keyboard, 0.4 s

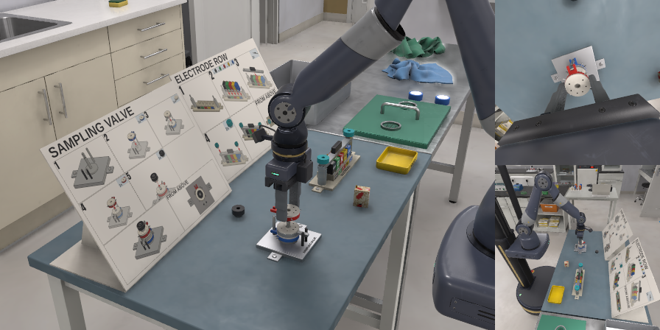R 74 583 935, 0 100 0, 51 0 86, 45. Base. Camera 666, -1 46 89, 100 2 0

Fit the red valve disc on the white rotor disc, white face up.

> f16 x13
